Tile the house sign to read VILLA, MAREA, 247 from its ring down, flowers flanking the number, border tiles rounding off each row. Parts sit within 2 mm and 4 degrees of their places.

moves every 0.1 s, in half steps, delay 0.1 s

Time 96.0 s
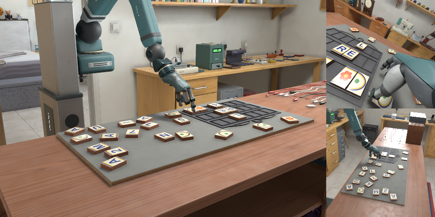C516 R522583548525596513547500412047t515504624i515590626m506544574e464455592

R426494397500528497500
R418498401501528498500
R413500405500528500500
R409504407500528500500
R406506412498528499500
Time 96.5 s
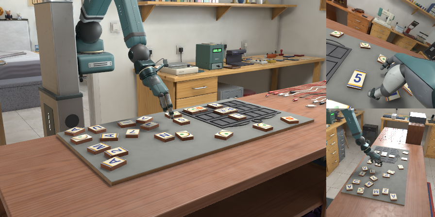C516 R503582522529595507523500403047t515504624i515590626m506544574e454456582

R401508418498528499500
R404512428498526499500
R413514439500522500500
R432516455500516500500
R455516471500510500500
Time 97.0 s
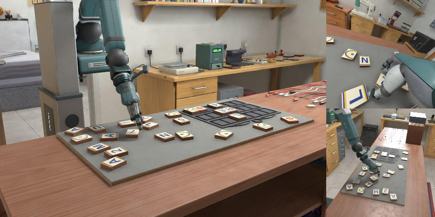C516 R480585503531595501501500400047t515504624i515590626m506544574e443459573

R473514483500506500500
hold
hold
hold
hold
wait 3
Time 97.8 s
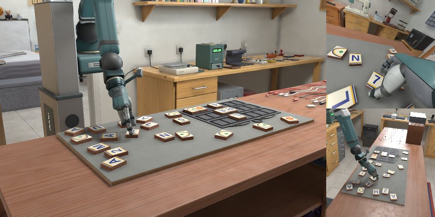C516 R475587500531595499497500400047t515504624i515590626m506544574e441461570

R500510500
R500520500
R500520500
R500514500t500506500i500495500
R500506500t500512500i500489500
Ri500489500
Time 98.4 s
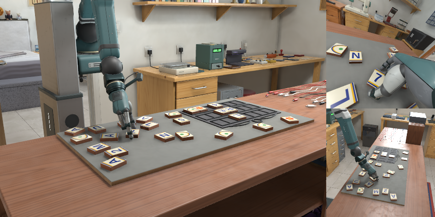C516 R475591500531595500497500400046t515505624i515589626m506544574e442464568

Rt500511500i500489500
Rt500498500i500499500
Rt501505499i501493499m500500499
Rt501513498i501486498m500500497
Rt501520497i502481497
Rm500500497
Rt501521497i502479496m500500497
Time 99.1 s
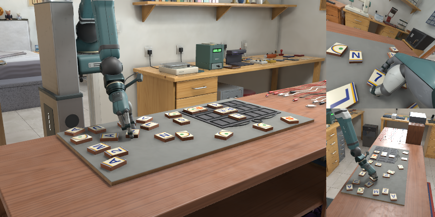C516 R475591500531595499497500400033t515513624i515579625m506544572e442464568

Rm500500497
Rm500500497
R500498500m500500497
R500494500
R500488500m500500497
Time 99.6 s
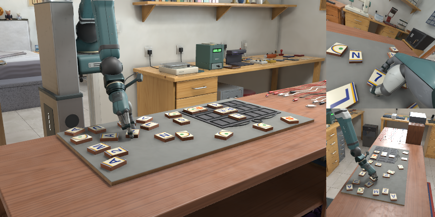C516 R475591500531595500497500400033t515513624i515578625m506544567e442464568

R500480500
R503472502
R522470511498496499500m500501498
R547474523498490499500
R575478540501486498500
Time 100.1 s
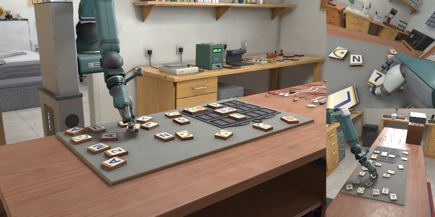C516 R477585501532595499498500400033t515513624i515578625m506544564e441460571

R597482553501482498500
R608486566500478497500
R612490576501476496500
R611492585501476496500
R608494590501476496500
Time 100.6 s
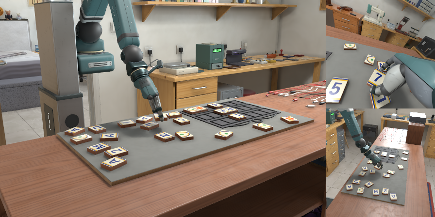C516 R501581516533594505516500401034t515513624i515578625m506545563e451457579

R604496595501476496500
R599498599502476497500
R593500604502476497500
R588502608502476497500
R582506613502476497500
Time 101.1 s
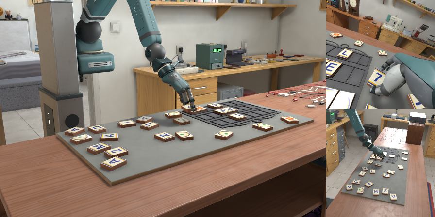C516 R527580541534593513537500407033t515513624i515578625m506545563e463456589

R576510614503478495500
R563512605503480495500
R551514592502482497500
R533516567501486498500
R519516543501492498500
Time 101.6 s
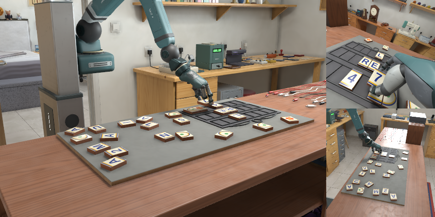C516 R544583568533592521554500416033t515513624i515578625m506545563e473458600

R509508521
R504502508
hold
hold
Rt501517498i501483498
Rt501514498i501486498
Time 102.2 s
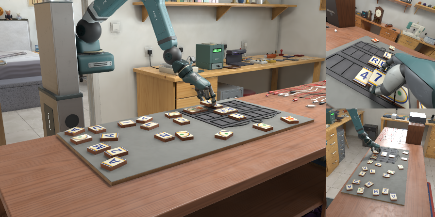C516 R547585573533592523557500418033t515513624i515578625m506545563e475460602

Rt501512499i501488499
R500500500t501511499i501489499
Rt501510499i501490499
Rt501509499i501490499
R500502500i501491499
R500514500t500508500
R498524499i501492499
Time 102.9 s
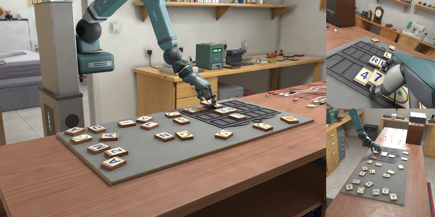C516 R547585573533592523557500418034t515513624i515579626m506545563e475460602

R498522499
R500514497t500508499m500500501
R498508499
Ri500493499
hold
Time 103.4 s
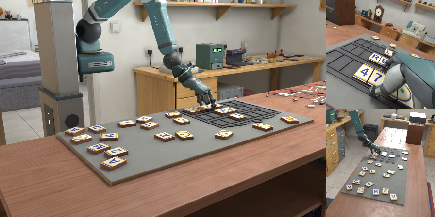C516 R547590573533592523557500418035t515512624i516579625m506545564e477463600

hold
hold
R500502500t500504500i500496500
Rt500499500i501500500
R500500500t500498500i500502500
Rt500496500i500504500
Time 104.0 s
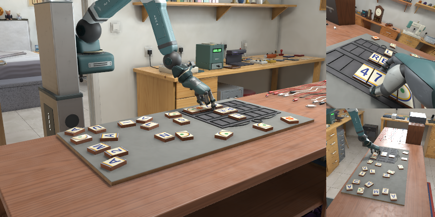C516 R547590573533592523557500418036t515511624i515580625m506545564e478463600

Rt500491500i500510500m500499503
Ri500510500m500499506
Rt500496500i500506500m500500506
Rm500500506
Ri500499500m500500505
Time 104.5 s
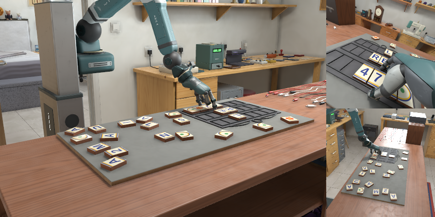C516 R547590573533592523557500418049t515503624i515590625m506544569e478463600

hold
R500492500m500500502
R500482500
R499474487499500502500
R497472466498502503500
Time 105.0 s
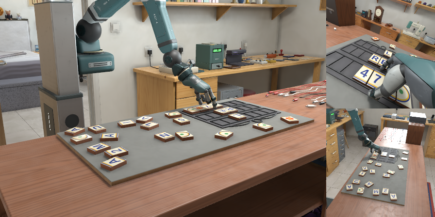C516 R547587573533592522557500418048t515504624i515589625m506544574e477462601

R493474437497506505500
R488480409495508507500
R482484390494510508500
R475490380494510508500
R466494374493510510500
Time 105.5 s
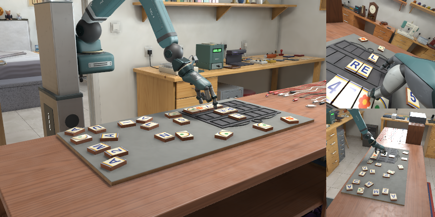C516 R544582552529594517551500414048t515504624i515589625m506544574e472460595

R460496372493510510500
R454498375494510508500
R447502377494510508500
R443506379494510508500
R438510383496510509500
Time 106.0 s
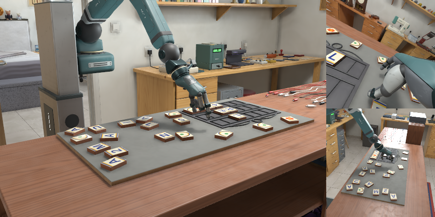C516 R532582519522597510543500410048t515504624i515589625m506544574e466465582

R438512393497508508500
R442514408497508508500
R452516432497506505500
R467518457498504503500
R481514475
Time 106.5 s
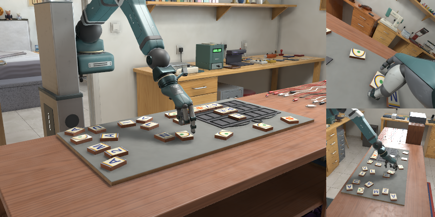C516 R519585496516598507537500407048t515504624i515589625m506544574e460473571

hold
hold
hold
hold
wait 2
R500510500
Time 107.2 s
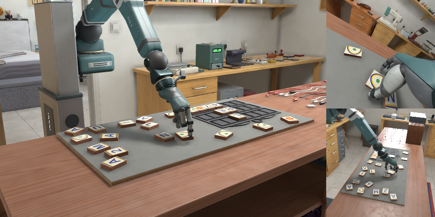C516 R517587494515599506537500407048t515504624i515589625m506544574e459475569

R500520500
R500522500
R500516500t500506500i500494500
Rt500512500i500488500
Rt500512500i500488500
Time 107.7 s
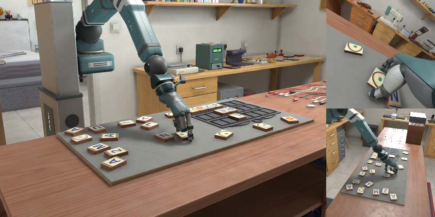C516 R517591494515599506537500407044t515506624i515586625m506544574e460478568

Rt500511500i500488500
Rt500501500i500498500
Rt501508499i501491499m500500498
Rt501516498i501484497m500500497
Rt502520497i502481496m500500497
Rt501522497i502479496m500500497
Rm500500497
Rm500500497
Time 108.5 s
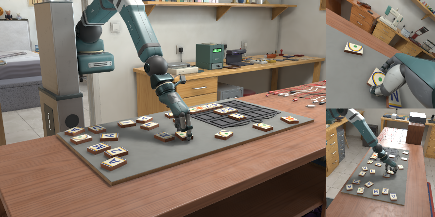C516 R517591494515599506537500407033t515513624i515578625m506544571e460478568

Rm500500497
R500498500
R500494500m500500497
R500488500
R500480500
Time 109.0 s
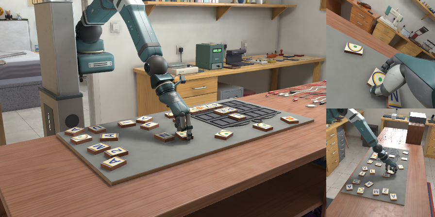C516 R517590494515599506537500407033t515513624i515578625m506544566e460477568

R503472502m500501498
R523470509501500498500
R546472518501498496500
R576478531500496493500
R594482544501494491500
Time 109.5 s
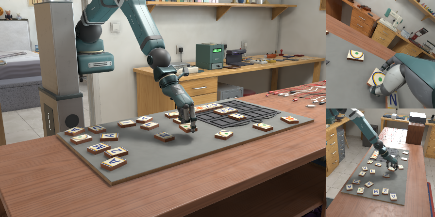C516 R522584495517598507537500407034t515513624i515578625m506545564e461474571

R609484554502492490500
R614488560502492490500
R612492566505492489500
R610494570505492489500
R608494576505492489500
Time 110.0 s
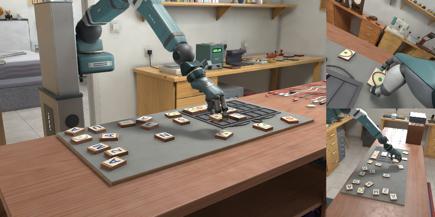C516 R549580509525596511543499410034t515513624i515578625m506545563e471477578

R605496581505492489500
R602496584505492489500
R598500586505492489500
R595502591505492489500
R592504596507492490500
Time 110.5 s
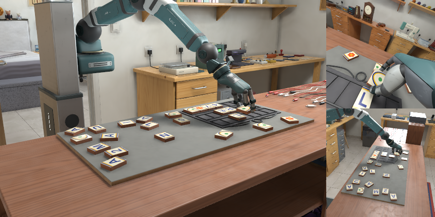C516 R577579530533593517549499413034t515513624i515578625m506545563e482483587

R588504598507492490500
R583508597507492490500
R572510589507494490500
R558512577506494492500
R539514556503496495500
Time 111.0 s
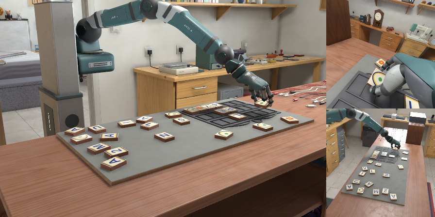C516 R598581553538589524555499416034t515513624i515578625m506545563e492492597

R524514536502498497500
R510508517
hold
R500500500500500500500
R500500500
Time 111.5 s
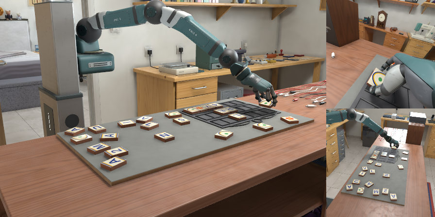C516 R605584564540587528557500418034t515513624i515578625m506545563e494496600

Rt502519497i502482497m500500499
Rt501516498i501485498
Rt501514498i501488498
Rt501512499i501489499
Rt501510499i501490499
hold
Rt501509499i501491499
R500502500t500508499i500491499
R500514500
R500524497499500502500i500492499m500500501
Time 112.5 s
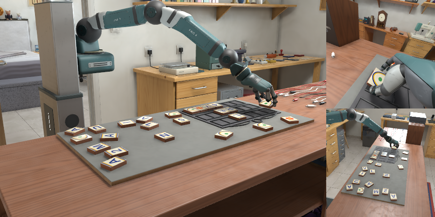C516 R605584564540587528557500418035t515512624i515579625m506545563e494496600

R500522497
R498514499
R500508500500500500500t501508500
R502506501
R502506501
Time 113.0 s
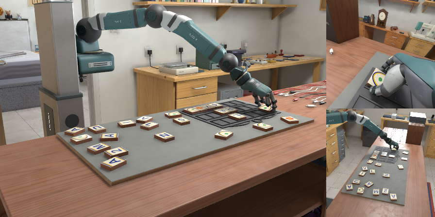C516 R605589563540588528557500418035t515512624i515579625m506545563e495500600

hold
R498504499
hold
hold
hold
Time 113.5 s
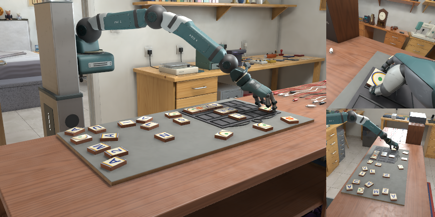C516 R605590563540588528557500418035t516512625i515578625m506545563e495501600

hold
Rt499508499m500500501
R498502499
hold
R498504499
hold
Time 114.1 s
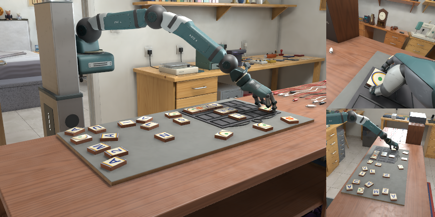C516 R605590563540588528557500418035t515512624i515578625m506545564e495501600

R500502500
hold
hold
Rt499504500i500496500
Rt500501500i500500501
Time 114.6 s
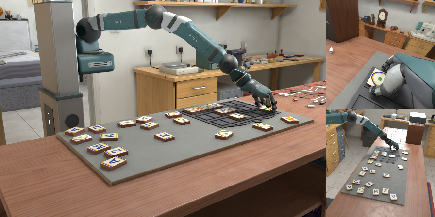C516 R605590563540588528557500418035t515512624i515578625m506545564e495501600

Rt500498500i500502500
Rt500496500i500504500
Rt500491500i500510499m500499502
Rt500491500i500511500m500499505
Rt499491500i500511500m500500506
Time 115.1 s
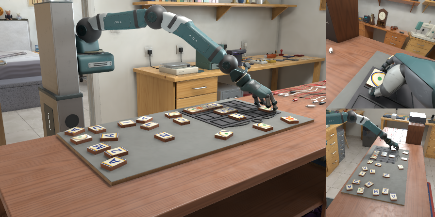C516 R605590563540588528557500418044t516506624i515585625m506544565e495501600

Rt500497500i500509500m500500506
Rt500502500i500507499m500500505
Ri500498500
R500492500t499504500i500496500m500500502
R500482500
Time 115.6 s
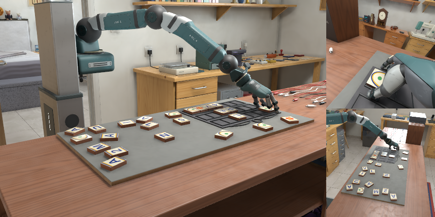C516 R605590563539588528557500418052t516502624i515594625m506544573e495501600

R492474487497500500500t500511500i500489500
R482474466496500502500t500503500i500497500
R468478438492500504500t500506500i500494500m500500497
R449484416488500506500t500503500i500495500m500500501
R436486399486500510500i500495500
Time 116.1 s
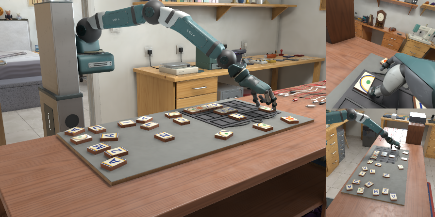C516 R600584554538590524557498418039t515510624i515585625m506544572e493496597

R427488392485500511500t500499500i500499500
R422490392486502512500t500504500i500496500m500500499
R417492393486502512500t500502500i500499500m500499500
R414494396486500512500t500503500i500496500m500500499
R409496400486500512500t501500500i500501500m500500501
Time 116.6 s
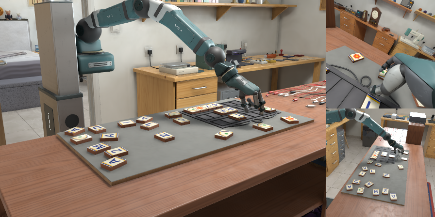C516 R580582526528595512557493418032t515514625i515579626m506543574e485490586

R405496402486500512500t500499500
R400496406488500514500
R399498410488500514500
R396498412488500514500
R392500417490500515500
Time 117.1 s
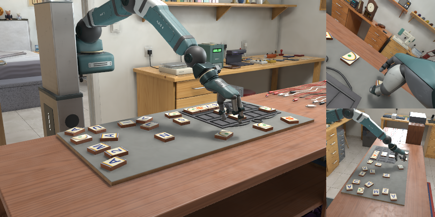C516 R554581501517599500558490419034t515513625i515580625m506544575e475485576

R388498419491500516500
R385500424491500516500
R384502428491500516500
R381502433491500516500
R380504438491500516500
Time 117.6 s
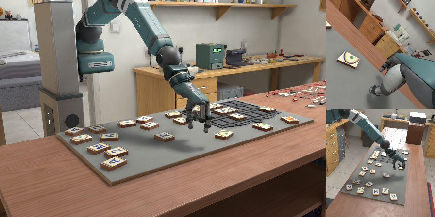C516 R524582481503600491559491420034t515513625i515580625m506544575e463482567

R377504443493500517500
R374506446493500517500
R371508451495500518500
R370510455495500518500
R379510464496498517500
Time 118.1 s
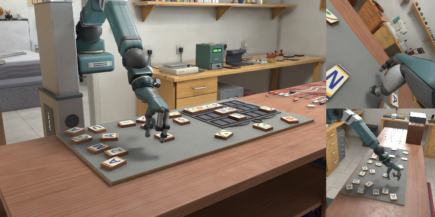C516 R491583467488598485560496420034t515513625i515580625m506544575e450480561

R393512471497498515500
R414512479498500510500
R442514486497500508500
R467512494
R485506497
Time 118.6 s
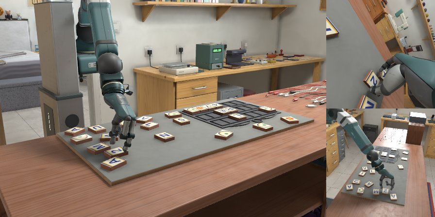C516 R469586461478596482561499421034t515513625i515580625m506544575e440480557

R496502499
hold
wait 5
R502510501
R502520501
R502522501
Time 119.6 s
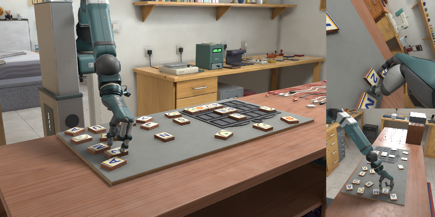C516 R468588461477596482561500421034t515513625i515580625m506544575e440481557

R500514500t500506500i500494500
R500508500t500512500i500488500
Rt500512500i500488500
Rt500512500i500489500
Rt501503499i500496499
